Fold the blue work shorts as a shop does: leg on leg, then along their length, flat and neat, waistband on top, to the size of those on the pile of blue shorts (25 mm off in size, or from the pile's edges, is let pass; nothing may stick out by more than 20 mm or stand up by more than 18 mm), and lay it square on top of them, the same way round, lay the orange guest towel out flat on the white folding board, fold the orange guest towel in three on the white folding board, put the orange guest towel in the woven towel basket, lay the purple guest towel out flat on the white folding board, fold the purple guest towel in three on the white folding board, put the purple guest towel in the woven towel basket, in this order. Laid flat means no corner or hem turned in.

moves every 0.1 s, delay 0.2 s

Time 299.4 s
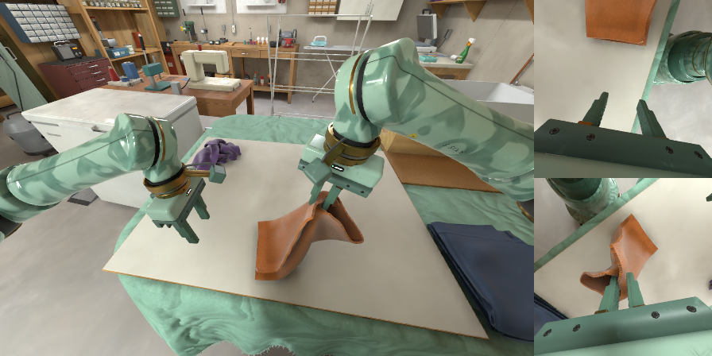C542 R527570309491599507414489550014e597541287 L464589308513599498486500401051e390557293 E508542

hold
R500487502503507500500
R501474504505514499500
R501470504505517498500
R500471504505517498500
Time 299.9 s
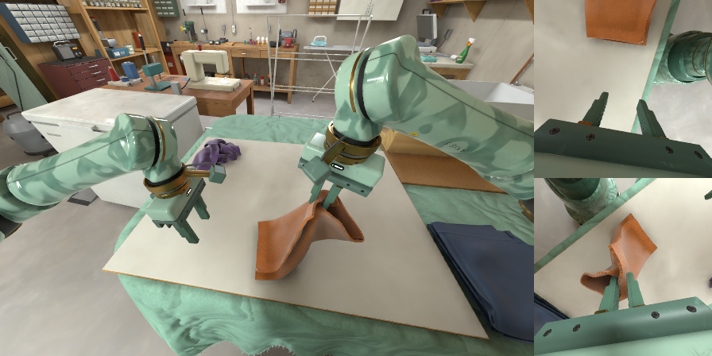C542 R527568310491599509416488553014e597539287 L464589308513599498486500401051e390557293 E508542

R501472505506517499500
R501473505506516499500e496472495
R501474506506516499500e494474495 Le501503500
R502475507507516500500e495476494
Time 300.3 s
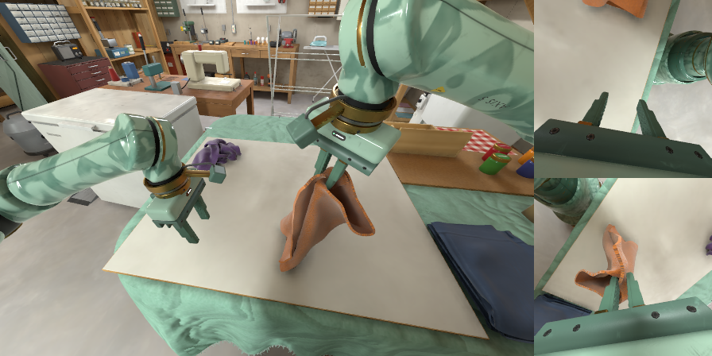C542 R527555312497598519432484572014e596523286 L464590308513599498486500401051e390557293 E508542

R506475508509515503500
R511475509510513505500
R518477511510512506500
R524478513510512506500
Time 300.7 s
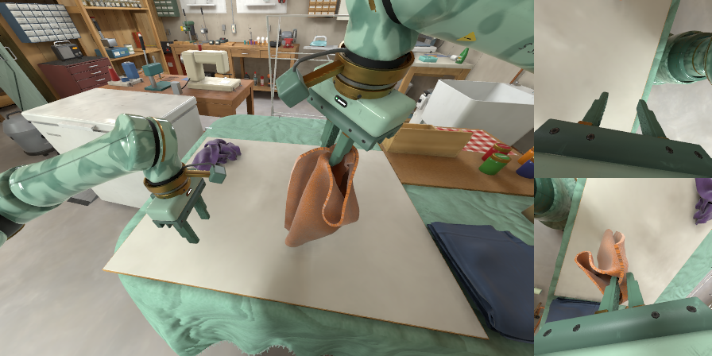C542 R529544315502595530452475584014e595513283 L464590308514599498486500401051e390558293 E508542

R528479514510512506500
R530480513510512505500
R531482513510512505500
R531484513510511505500
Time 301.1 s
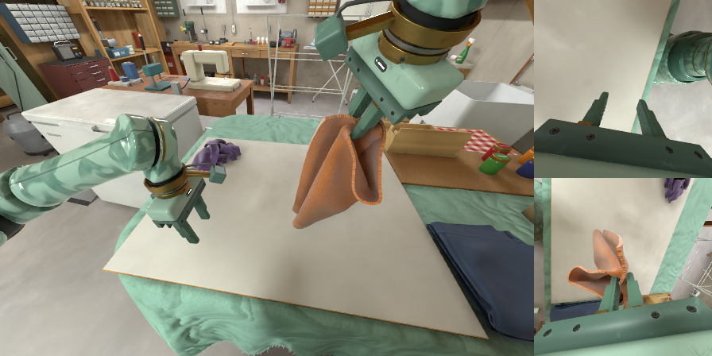C542 R538535321500590544471458586014e603511277 L464590308514599498486500401051e390558293 E508542

R529488512509510505500
R526490510508509504500
R524492509507506503500e514512492
R523493509506504503500e512514494
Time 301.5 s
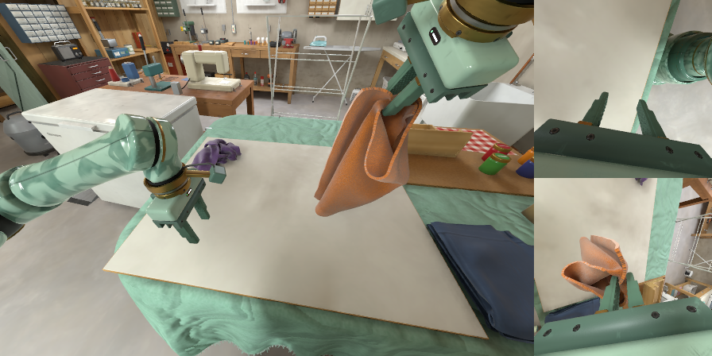C542 R552528327502583556489445583013e611514271 L464590308513599498486500401051e390558293 E508542

R522494509505503502500
R521494508505502502500
R520493507505501502500
R519495507504501502500
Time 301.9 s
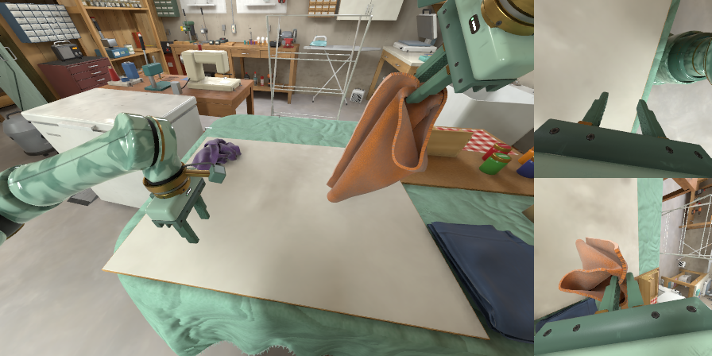C542 R562525331503578563498437578013e616518268 L464589308513599498486500401051e390558293 E508542

R518496507504502501500
R517496506504502501500
R516496505504502501500
R516496504504501501500
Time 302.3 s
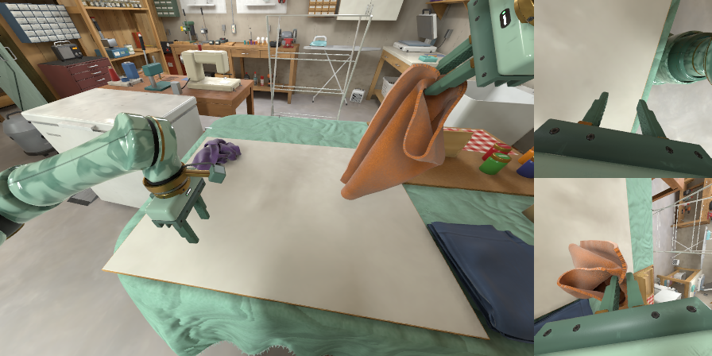C542 R571522334502573568502432573013e620523265 L464589308513599498486500401051e390558293 E508542

R514497504503501502500
R513498504503501502500
R512498504503501501500
R512498504503501500500
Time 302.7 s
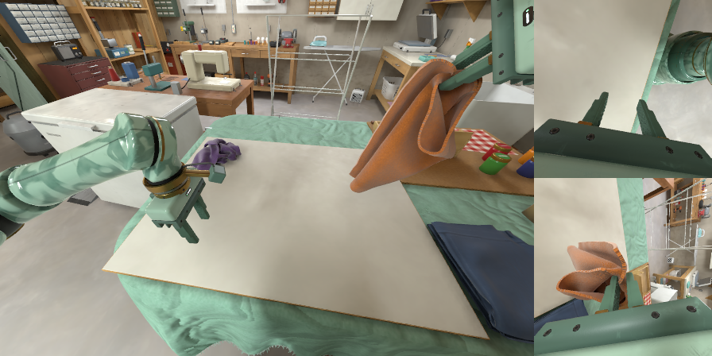C542 R577521336502570571504429570013e623526262 L464589308513599498486500401051e390558293 E508542

R511498503503501501500
R510498503502501501500
R510498503502501501500
R510498502502501501500
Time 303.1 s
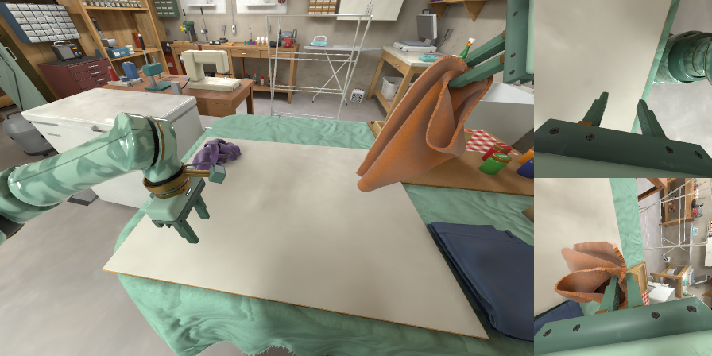C542 R584521339502567574507426566013e625529260 L464589308513599498486500401051e390558293 E508542

R510499502502501501500
R508499502502501500500
R505499501
R501499500501500500500
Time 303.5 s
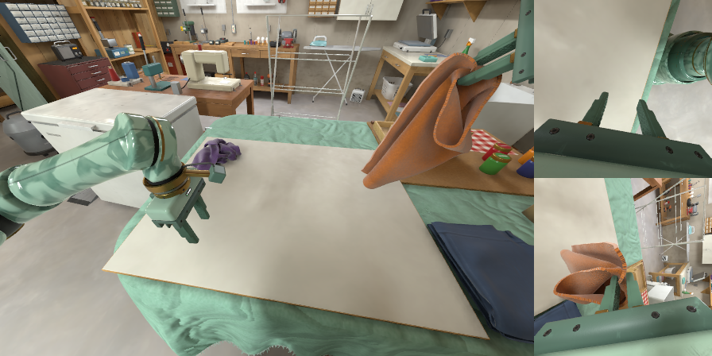C542 R588520340502565576509424564013e626531259 L464589308513599498486500401051e390558293 E508542

hold
R500499499
hold
hold
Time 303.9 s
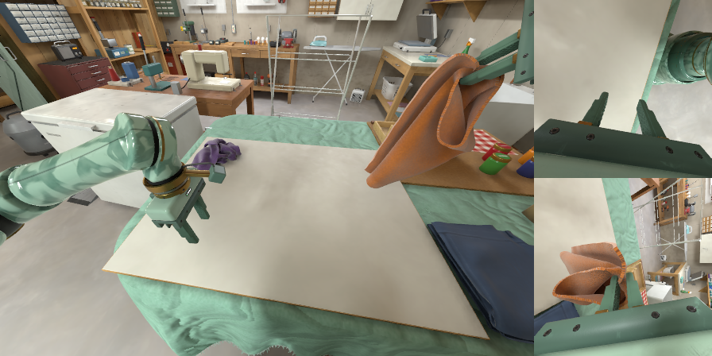C542 R589520340502564577509423563013e627531258 L464589308513599498486500401051e390558293 E508542

hold
hold
hold
hold
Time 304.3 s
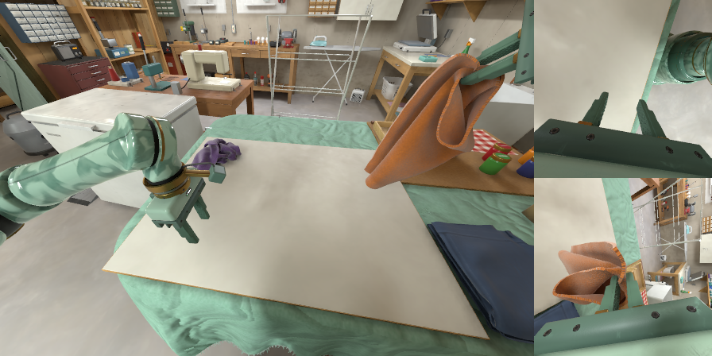C542 R589520340502564577509423563013e627531258 L464589308513599498486500401051e390558293 E508542

hold
hold
hold
hold
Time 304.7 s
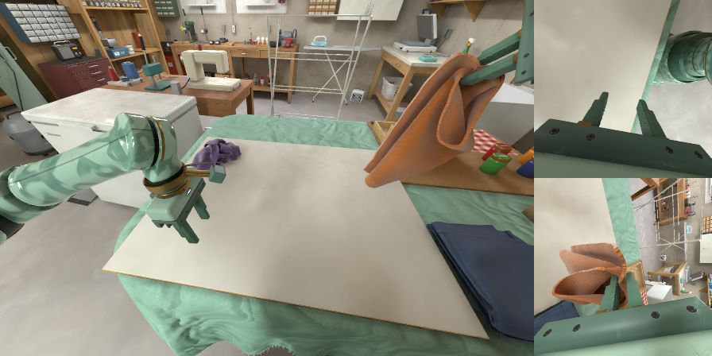C542 R589520340502564577509423563013e627531258 L464589308513599498486500401051e390558293 E508542

hold
hold
hold
hold
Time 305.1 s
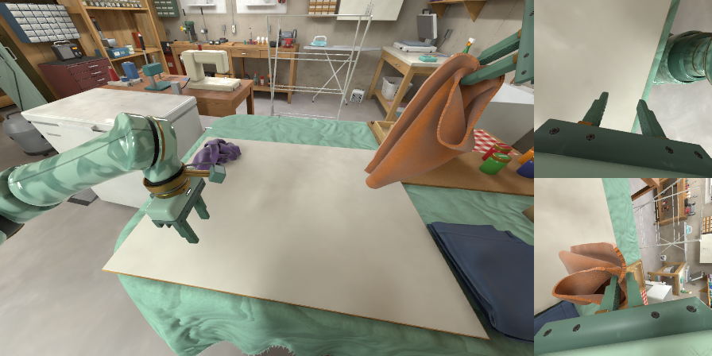C542 R589520340502564577509423563013e627531258 L464589308513599498486500401051e390558293 E508542

E488500
E461500
E429500
E402500
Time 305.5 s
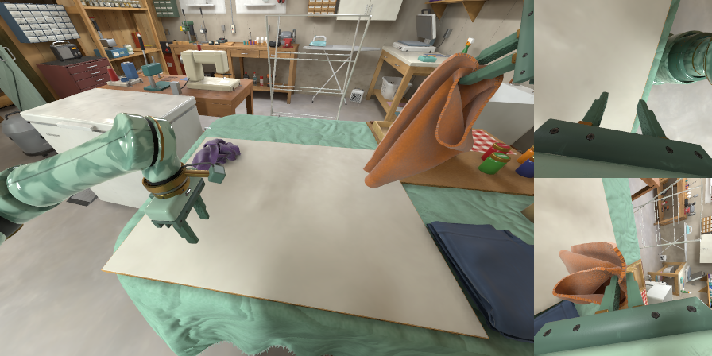C542 R589520341502564577509423563013e627531258 L464589308513599498486500401051e390558293 E508542

E392500
E400500
E428500
hold
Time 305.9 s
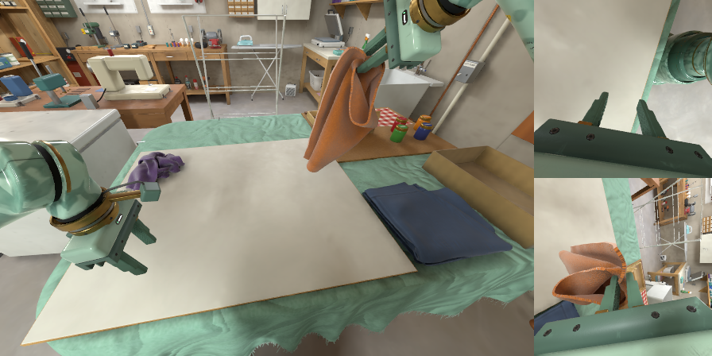C542 R542520365474564573485423562013e608531302 L438589289513599503523500403051e374558248 E486542

hold
hold
hold
hold
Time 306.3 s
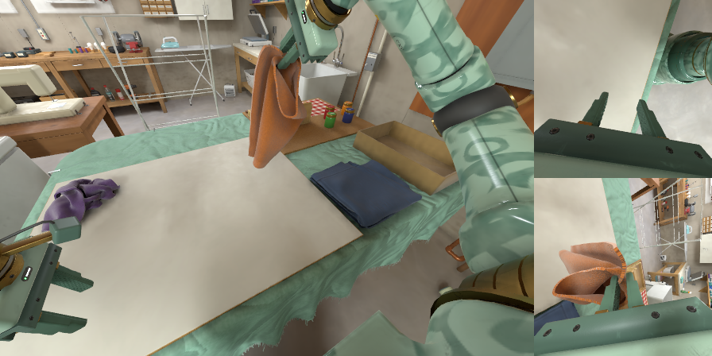C542 R508520371457564564471423557013e587531326 L425589272512599506546500411051e374558216 E472542

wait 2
R496500501
R491501502
R489502503
R489502503
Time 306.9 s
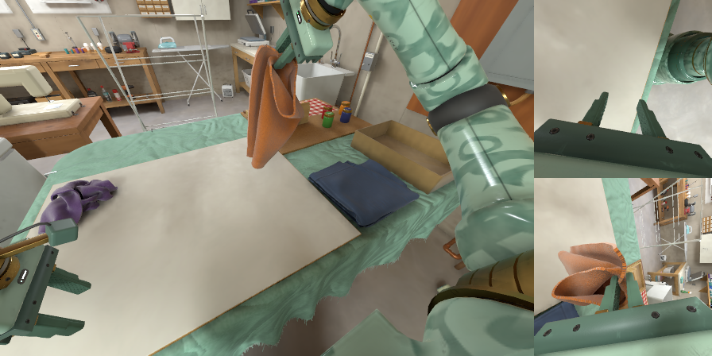C542 R506520372457564564470423557013e585531327 L425589272512599506547500412051e374558216 E472542

R489502503
R488502502
R488503503
R487504503500501500500
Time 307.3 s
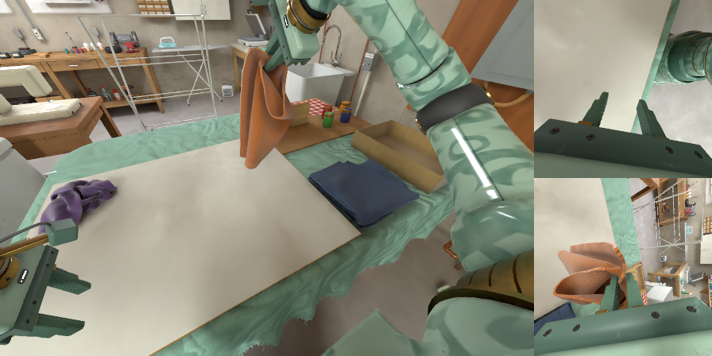C542 R502522373457564564470423557013e581532329 L425589272512599506547500412051e374558216 E472542

R487504503
R485505503
R485506504501500500500
R484507504
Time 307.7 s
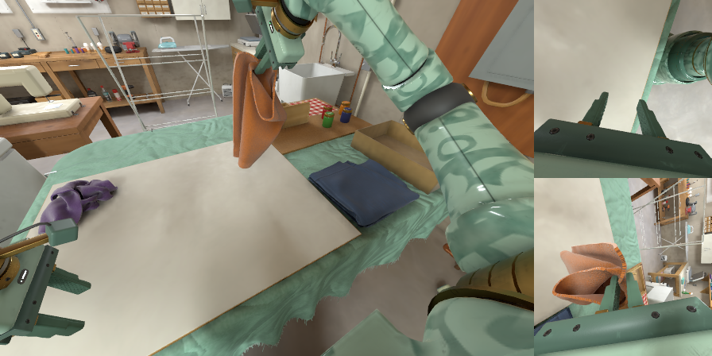C542 R496524375457564564470423557013e576532330 L425589272512599506547500412051e374558216 E472542

R484509503
R483511503500501499500
R483512503
R483513502
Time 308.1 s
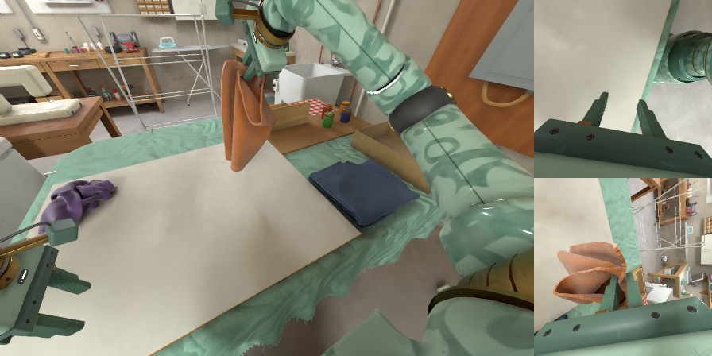C542 R488528377458564564470423557013e571533332 L425589272512599506547500412051e374558216 E472542

R483515501501501500500
R484516501
R484519500500500499500
R485523499499500499500
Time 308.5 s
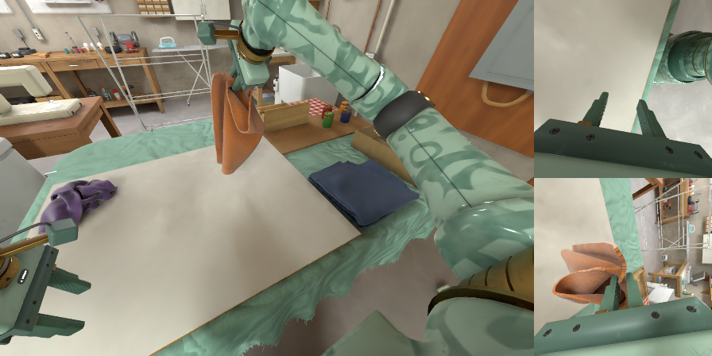C542 R481534378459564565470423557013e564536333 L425589272512599506547500412051e374558216 E472542

R487527499499501499500
R488530498499501499500
R491528493498501498500
R495526486497501497500
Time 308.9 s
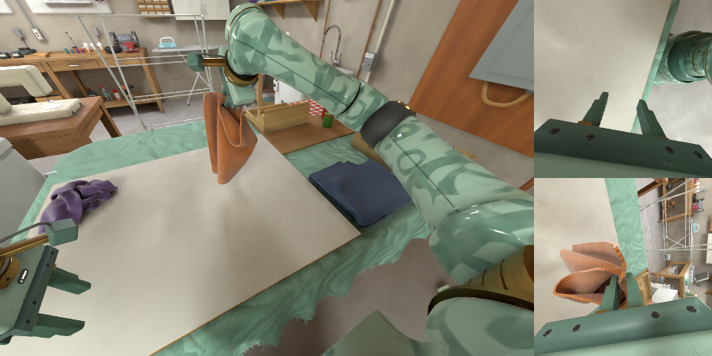C542 R473546378461566565470425558013e560541333 L425589272512599506547500412051e374558216 E472542

R502522476496501496500 L500499499
R508521468495501495500
R511521467494501495500
R511522468494501496500
